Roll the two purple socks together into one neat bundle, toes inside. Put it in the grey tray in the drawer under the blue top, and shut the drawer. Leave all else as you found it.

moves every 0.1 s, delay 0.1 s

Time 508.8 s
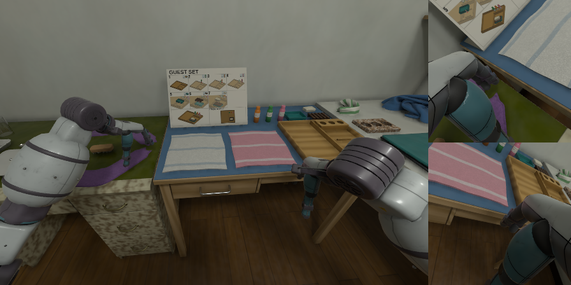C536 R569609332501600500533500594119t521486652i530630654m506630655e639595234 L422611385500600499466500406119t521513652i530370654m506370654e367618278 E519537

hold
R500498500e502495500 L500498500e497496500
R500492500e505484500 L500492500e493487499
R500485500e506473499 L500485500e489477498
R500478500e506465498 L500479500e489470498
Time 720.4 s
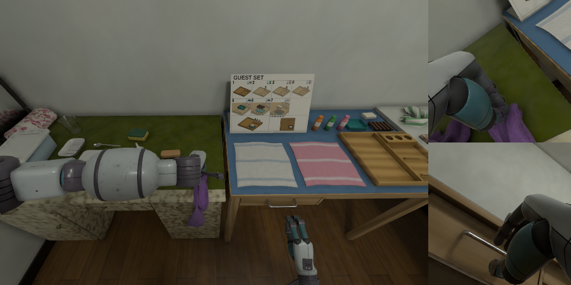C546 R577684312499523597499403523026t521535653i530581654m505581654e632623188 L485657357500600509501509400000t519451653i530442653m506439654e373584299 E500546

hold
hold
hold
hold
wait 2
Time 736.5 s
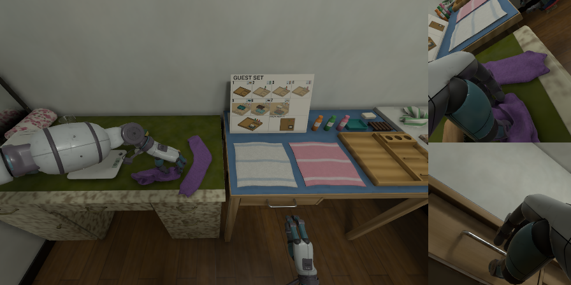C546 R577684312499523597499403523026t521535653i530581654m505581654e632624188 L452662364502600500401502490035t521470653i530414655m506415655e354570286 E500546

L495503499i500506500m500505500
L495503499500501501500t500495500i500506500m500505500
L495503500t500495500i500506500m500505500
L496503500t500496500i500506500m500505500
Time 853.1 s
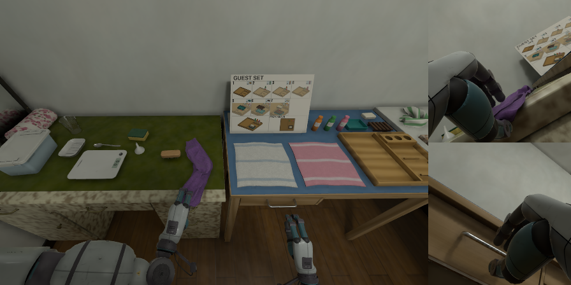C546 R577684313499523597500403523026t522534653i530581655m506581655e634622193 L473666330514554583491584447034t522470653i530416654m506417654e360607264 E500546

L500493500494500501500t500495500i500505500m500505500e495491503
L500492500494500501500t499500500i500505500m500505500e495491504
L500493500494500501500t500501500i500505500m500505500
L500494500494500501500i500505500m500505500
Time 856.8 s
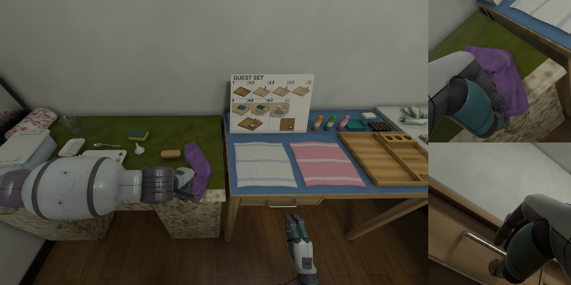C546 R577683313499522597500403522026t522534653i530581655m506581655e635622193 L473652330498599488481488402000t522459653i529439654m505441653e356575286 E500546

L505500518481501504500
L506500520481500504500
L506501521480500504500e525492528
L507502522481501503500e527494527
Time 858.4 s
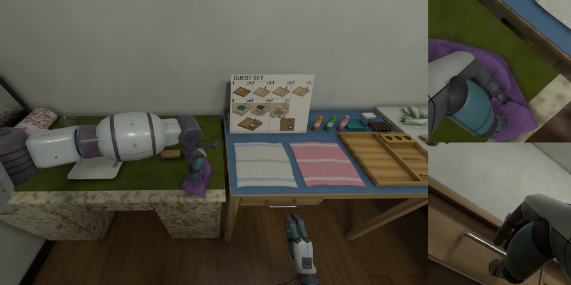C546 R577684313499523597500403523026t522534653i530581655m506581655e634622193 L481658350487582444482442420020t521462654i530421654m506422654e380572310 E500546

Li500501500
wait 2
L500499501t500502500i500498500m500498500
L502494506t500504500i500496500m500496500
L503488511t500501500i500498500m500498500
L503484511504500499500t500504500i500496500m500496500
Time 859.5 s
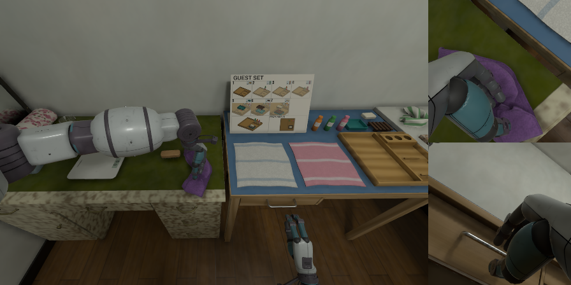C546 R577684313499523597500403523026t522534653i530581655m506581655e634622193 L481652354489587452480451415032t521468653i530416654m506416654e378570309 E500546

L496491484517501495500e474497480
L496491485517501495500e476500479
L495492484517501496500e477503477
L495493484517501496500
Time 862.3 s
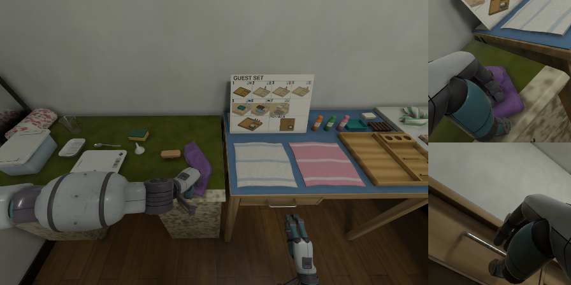C546 R577684313499523597500403523026t522534653i530581655m506581655e634622194 L478662340505599513465514407028t521465653i530417654m506417654e356583282 E500546

L502500503t500495500i500504501m500504501
L502501504498500501500i500504500
L501501504498500501500t500497500i500505500m500504500
L501501504497500501500t500495500i500506500m500505500
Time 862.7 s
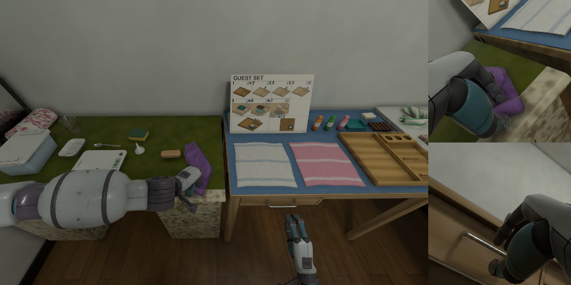C546 R577684313499523597500403523026t522534653i530581655m506581655e634622194 L479662341504599512464512407017t521460653i530422655m506422654e357583283 E500546

L501502504497500501500m500505500
L501502504496500501500t500495500i500506500m500504500
L501502504496500501500t500495499i500506499m500505500
L501502504496500502500t500494499i500506499
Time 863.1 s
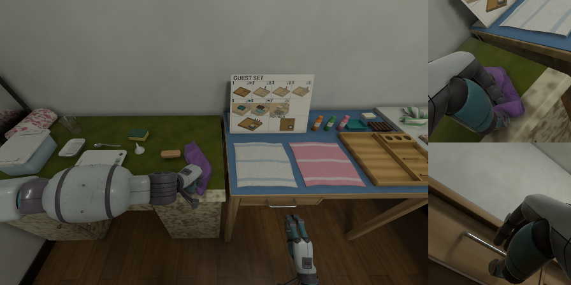C546 R577684313499523597500403523026t522534653i530581655m506581655e634622194 L480662343503600508464508407008t521456654i530428655m506428654e358582285 E500546

L501502504495500502500t500494499i500506499m500504500
L501502503495500502500t500499499i500505500m500505500
L500502502496499501500i500501500m500505500
Lt500498499i500499500m500505500
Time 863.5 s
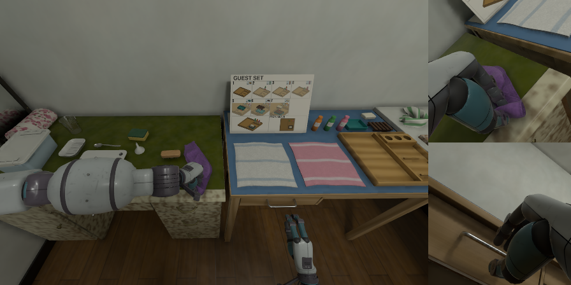C546 R577684313499523597500403523026t522534653i530581655m506581655e634622194 L480662344501600502464502407004t521456654i530432655m506432655e360580288 E500546

L499503499499500501500m500506500
Li500501499m500501499
L500503499499500500500t501489497i500507498m500503498
Lt502481494i500512496m501505497
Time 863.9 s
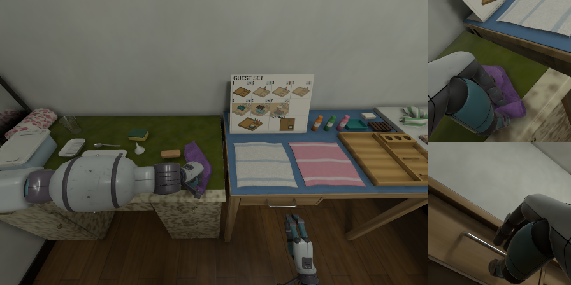C546 R577684313499523597500403523026t522534653i530581655m506581655e634622194 L480661344500600501464501407004t521458654i530432655m506435655e360580289 E500546

L499503500t503476491i499515494m501508496
hold
Lt502477492
hold
L500499502499500500500
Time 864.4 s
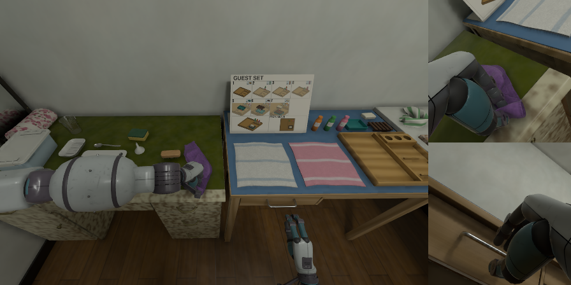C546 R577684313499523597500403523026t522534653i530581655m506581655e634622194 L480662344500600500464500407001t521456653i529434654m506435654e360580289 E500546

L502491508494499502500
L504483515488498504500
L507479523485497506500
L508482527484497506500t503477492
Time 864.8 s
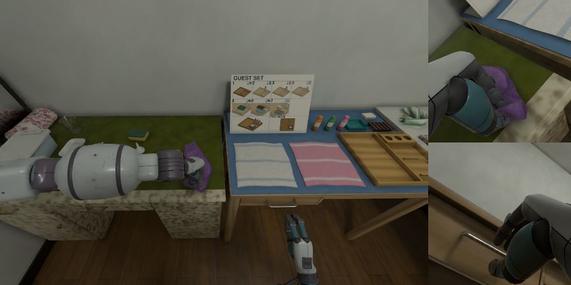C546 R577683313499522597500403522026t522534653i530581655m506581655e635622194 L481657347497599490466489407001t521456653i529435654m506436654e363577293 E500546

L509490531483497506500e532484535
L509499533483497506500e536489534
L509510531482497506500e538496531
L507517525483497505500
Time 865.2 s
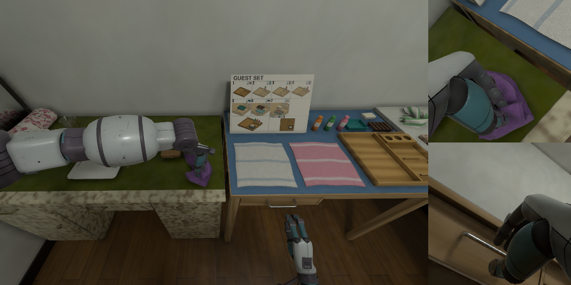C546 R577684313499523597500403523026t522534653i530581655m506581655e634622193 L484654358489594467472465411000t521456653i529435654m506436654e375571307 E500546

L504513515489498503500
Li500513495
hold
hold
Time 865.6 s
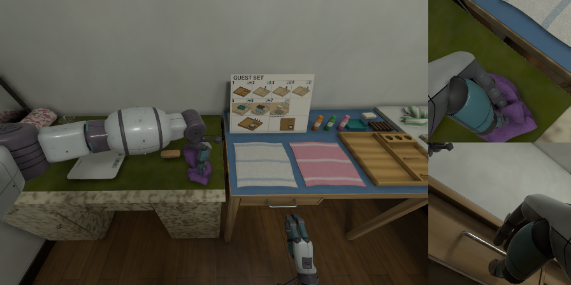C546 R577683313499523597500403523026t522534653i530581655m506581655e634622193 L486658363487588454475452416000t521456653i529435654m506436654e385572313 E500546

hold
hold
hold
hold
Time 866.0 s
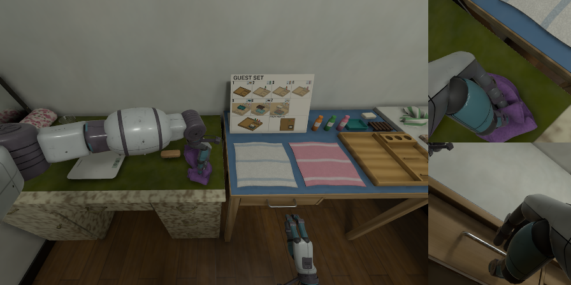C546 R577683313499523597500403523026t522534653i530581655m506581655e635622193 L486658363487588454475453416000t521456653i530435654m506436654e385572313 E500546

Lt502480493i499510496m500504498
Lt501493497i500498499m500493500
Lt501507500i500484501m500482501
Lt501513500i500483501m500485500
Lt500516500i500481500m500484500
Lt500509500i500488499m500492500
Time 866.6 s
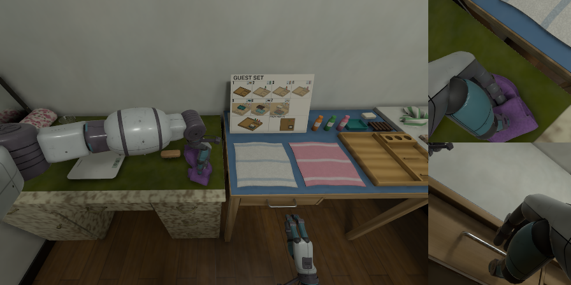C546 R577683313499523597500403523026t522534653i530581655m506581655e635622193 L486658363487588454475453416023t522464653i530421655m506421654e385572313 E500546

Li500491499
hold
L500499501t500499500
L501497502i501500501
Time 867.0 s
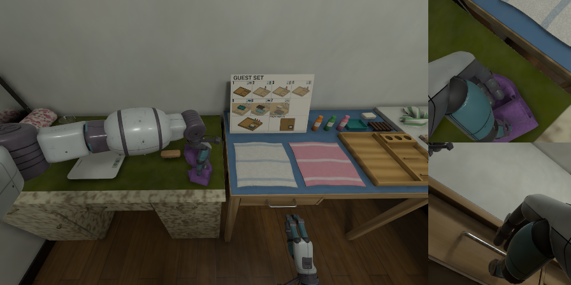C546 R577683313499523597500403523026t522534653i530581655m506581655e635622193 L486658363487588454475453415037t521470653i530411654m506414654e385572313 E500546

L501494504
L502491505i500502501
L501484503502500500500i500503500
L500475497505500499500i500503500
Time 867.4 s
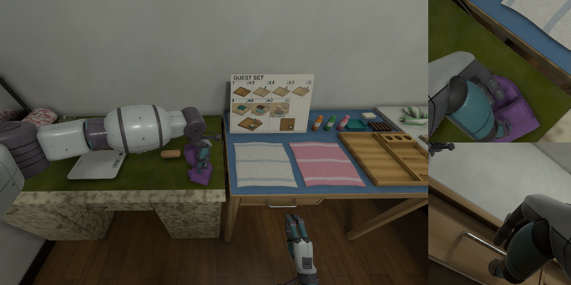C546 R577683313499523597500403523026t522534653i530581655m506581655e635622193 L486655364487588455475453415036t522469653i530411655m506414654e385571313 E500546

L498474492509501497500i500503500e481487491
L497482488514501496500
L497490487517501495500
L497495486517501495500
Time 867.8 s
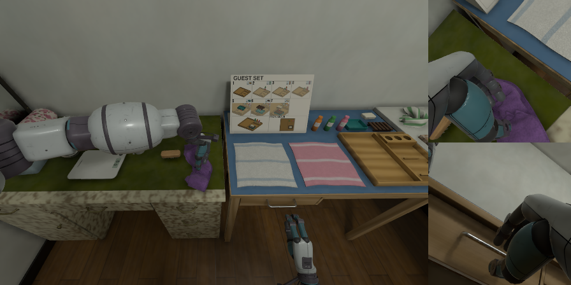C546 R577684313499522597500403522026t522534653i530581655m506581655e634622194 L485647362490595469473468409034t522469653i530415655m506414654e379567311 E500546

L497495488517502495500
L497495488517502494500
L497495487518501494500e478508477
L497496487518501494500
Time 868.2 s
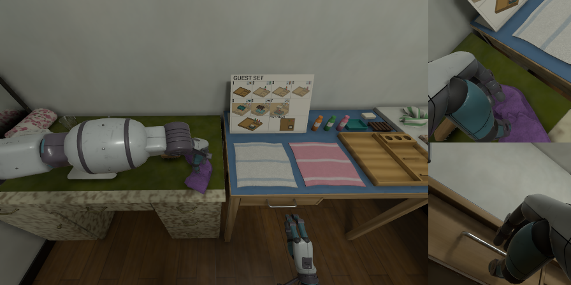C546 R577684313499523597500403523026t522534653i530581655m506581655e634622193 L484645358498600493469493405034t522469653i530415655m506414654e369570302 E500546

L498497489514501496500
L499499494507501498500
hold
hold
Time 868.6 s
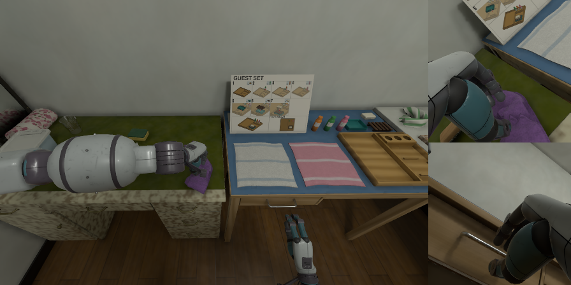C546 R577684313499523597500403523026t522534653i530581655m506581655e635622194 L484643356502600509468510406034t522469653i530415655m506414654e363573295 E500546

hold
L499502499
L496509491501503499500
L493517483501506499500
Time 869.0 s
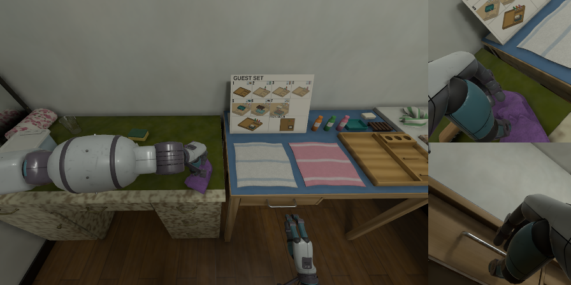C546 R577684313499523597500403523026t522534653i530581655m506581655e634622194 L484644355503600509468509406034t522469653i530415655m506414654e363573295 E500546

L491521478502507499500
L491521478502507499500
L493523481502507499500
L495523486501505499500
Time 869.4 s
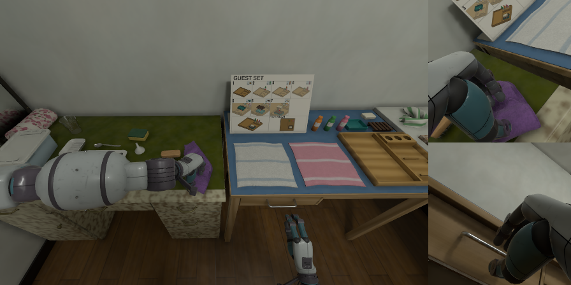C546 R577684313499523597500403523026t522534653i530581655m506581655e635622194 L481652347505599511459512410034t522469653i530415655m506414654e357576287 E500546

L497523492
L499522497
L500516500
L500508501500501500500
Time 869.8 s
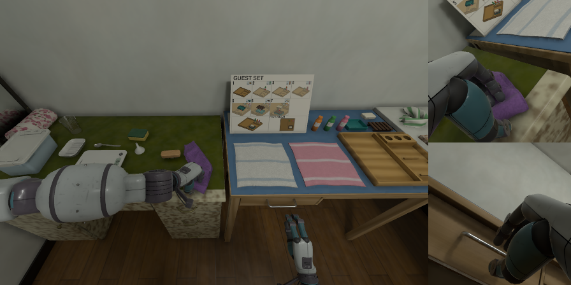C546 R577684313499523597500403523026t522534653i530581655m506581655e634622194 L479661344506599512456513411034t522469653i530415655m506414654e356580283 E500546

L500503501
L500502500500500500500
L500502500
Li500502500m500501500
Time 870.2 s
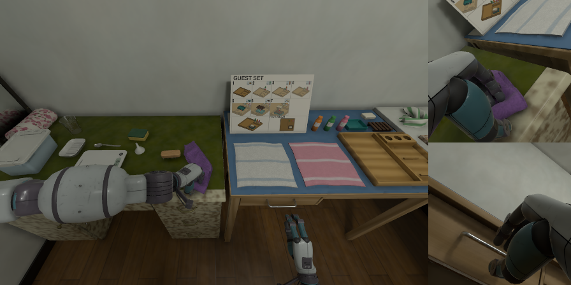C546 R577684313499523597500403523026t522534653i530581655m506581655e634622194 L480662344506599512456513411034t521469653i530415655m506415654e356581283 E500546

L501502502t500496500i500505500m500504500
L501502503
L502501503499500500500i500505500m500504500
L501501503t500497501i500505500m500504501
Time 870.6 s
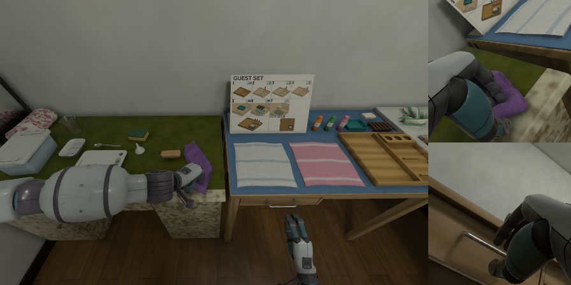C546 R577684313499523597500403523026t522534653i530581655m506581655e634622194 L480662345506599512456513411027t521466653i530419655m506418654e356582283 E500546

L502501504498500501500t500497501i500505500m500504501
L502502504t500496500i500506500m500504500
L502502504498500502500t500494500i500506500m500505500
L501501503497500502500t500494500i500506500m500505500
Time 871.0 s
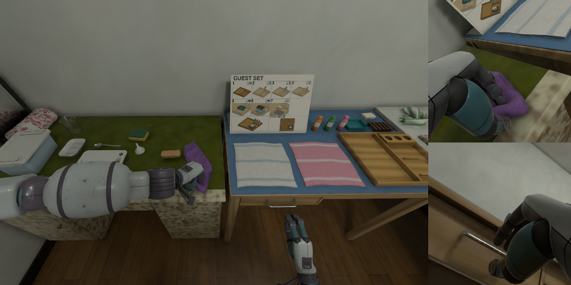C546 R577684313499523597500403523026t522534653i530581655m506581655e634622194 L481662347505599510456512411018t521462654i530425655m506424654e358581285 E500546

L501502503496500502500t500495500i500506500
L501502503496500501500t500494499i500507499m500504500
L502502504496500502500t500494499i500507499m500505500
L502502504496500502500t500494499i500507499
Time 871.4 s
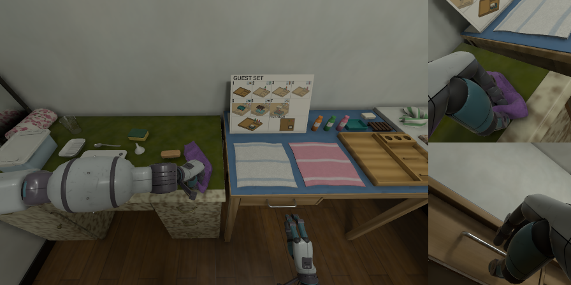C546 R577684313499523597500403523026t522534653i530581655m506581655e634622194 L481662348503600506455507411007t521457654i530431655m506429654e359580287 E500546

L501503503495500502500t500494500i500501500m500505500
L500503502495500502500t500499499m500505500
Lm500505500
L500503500t500495499i500502500m500501500
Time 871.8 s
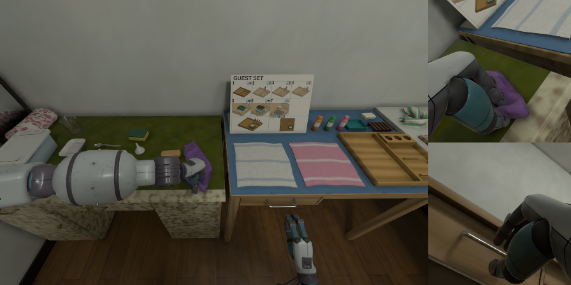C546 R577684313499523597500403522026t522534653i530581655m506581655e634622194 L482662349501600501455501411004t521458654i530433655m506433655e361578291 E500546

L500503499499500501500t501486497i499507498m500502498
Lt502478494i499511496m500504497
Lt503473491i499515494m500507497
Lm501507497
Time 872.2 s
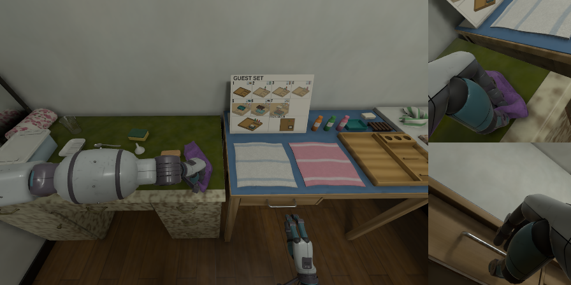C546 R577684313499523597500403523026t522534653i530581655m506581655e634622194 L482662349500600500455500411002t521456654i529434655m506433654e362578291 E500546

hold
L500495503497496501500
L501485508493490503500
L503477514490486505500
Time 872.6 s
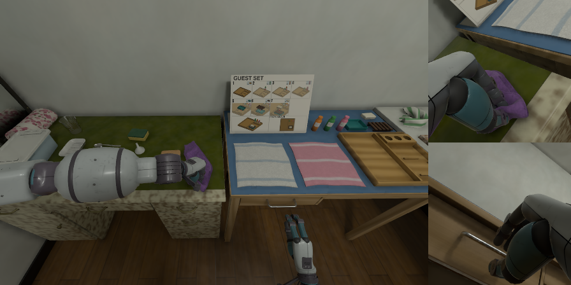C546 R577684313499523597500403523026t522534653i530581655m506581655e635622194 L482660349500600498458498409001t521455654i530434655m506433655e362578292 E500546

L504475519489485505500m500507496
L503478523488484504500e522486527
L502483527488484503500e523487526
L502489529487484503500
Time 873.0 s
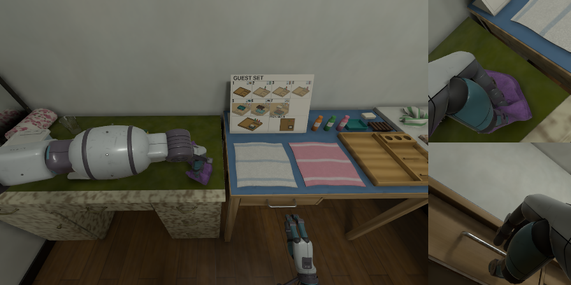C546 R577684313499523597500403523026t522534653i530581655m506581655e634622193 L483651356496598481479481404001t521455654i530434655m506434654e369573301 E500546

L502496531487484502500
L502503531488484501500
L501511529488485500500
L501517527489484500500
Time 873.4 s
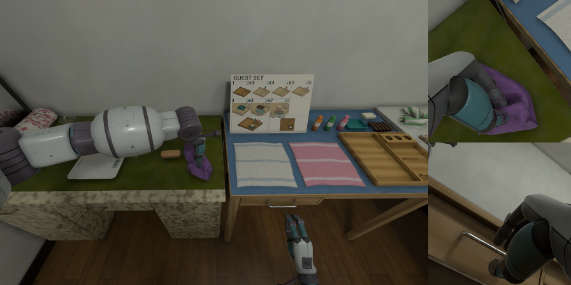C546 R577684313499523597500403523026t522534653i530581655m506581655e634622193 L484650367501593463501463407000t520455654i530434655m506434654e379572309 E500546

L500523524491483500500e522510510
L500521517495486500500e516508506
L500511508
L500503501500498500500
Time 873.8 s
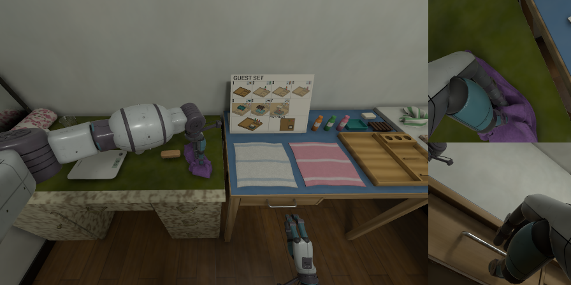C546 R577684313499523597500403523026t522534653i530581655m506581655e634622193 L484658375510588453519452414000t520455654i530434655m506434654e388576313 E500546

L500500499
hold
hold
hold
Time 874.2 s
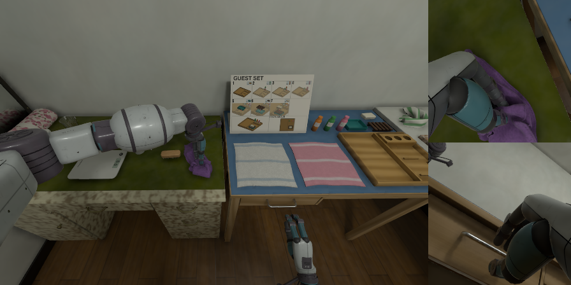C546 R577684313499523597500403523026t522534653i530581655m506581655e634622194 L485658375510588454520453414000t520455654i530434655m506434654e389577314 E500546

hold
hold
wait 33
L500500500504500501500t503478493i500512495m500505498
L499500500508500501500t502492497i500500498m500496500
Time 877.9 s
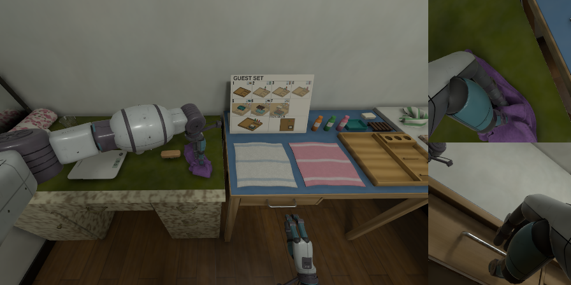C546 R577684313499523597500403523026t522534653i530581655m506581655e634622194 L485658375510588454520453414000t520455654i530434655m506434654e388577313 E500546

L499500500509500501500t501508499i500486500m500486500
L499501501509500502500t501514500i499482501m500486500
L500501501509500502500t501517500i500483500m500485500
L500501501509500502500t501511500i500492499m500493500
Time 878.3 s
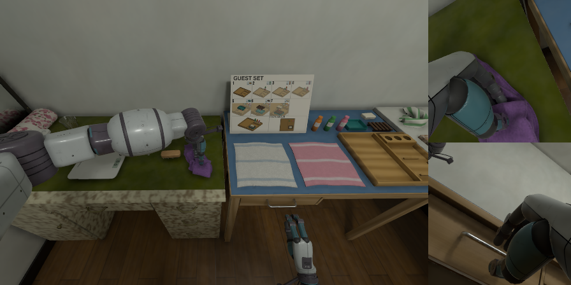C546 R577684313499523597500403523026t522534653i530581655m506581655e634622194 L484659376508594466520465409023t521463653i530420655m506420654e386577312 E500546

L499500502509500502500t500503500i500498499
L500500502509500502500i500501500e497498499
L500500502509500502500
L500500502509500502500t500499500
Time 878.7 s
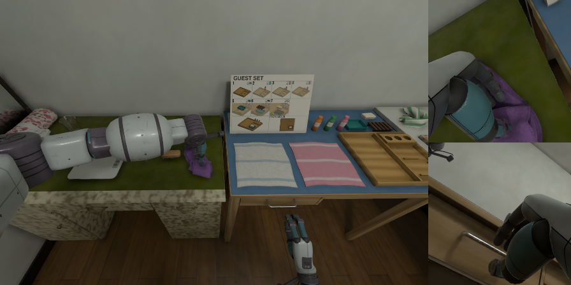C546 R577684313499523597500403523026t522534653i530581655m506581655e634622194 L484659378505597478521477405034t521469653i530415655m506415654e385577311 E500546

L499500502509500502500
L499498501509500502500t500501500i500498500m500499500
L499489501t500503500i500497500m500497500
L500480501503500501500
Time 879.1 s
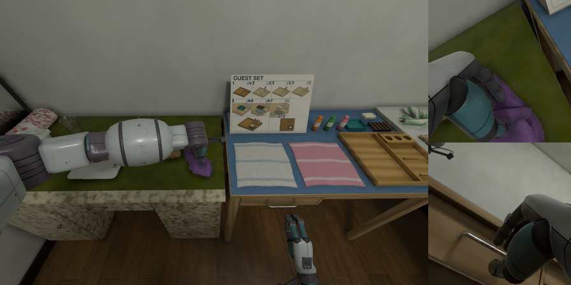C546 R577684313499523597500403523026t522534653i530581655m506581655e634622194 L484658379503599490522490403034t521469653i530415655m506415654e384577310 E500546

L501473498502503500500e493485501
L502475491503507500500e490485499
L503481484505512500500e485489494
L504489477506515501500e481494489
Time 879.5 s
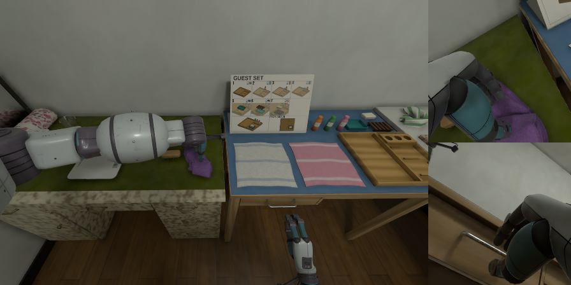C546 R577684313499523597500403523026t522534653i530581655m506581655e634622193 L484648377502600494515494401039t521472653i530413655m506412654e381573310 E500546

L504492474507517500500t500499500e481496487
L504492474507517500500e480496486
L504493474507517500500e481496486
L504493476507516500500e483496486
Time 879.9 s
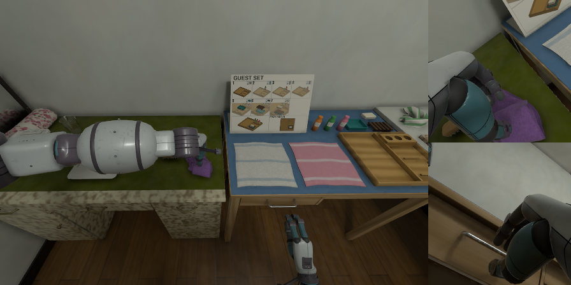C546 R577684313499523597500403523026t522534653i530581655m506581655e635622193 L485644367501600504492504400038t521471653i530413655m506412654e373571305 E500546

L503495484504510500500
L501499493501504500500
hold
hold
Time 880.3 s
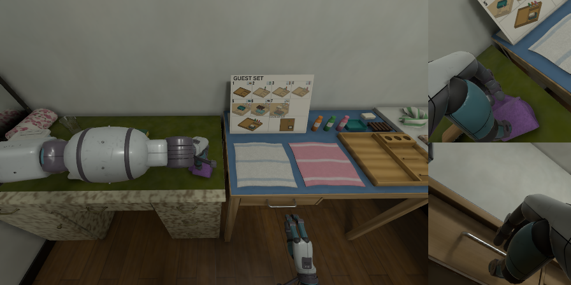C546 R577684313499523597500403523026t522534653i530581655m506581655e634622194 L486643362501600510480510403038t521471653i530413655m506412654e369570302 E500546

hold
L500500500
L500502499501500499500
L499514498503502499500
L497526497505503498500
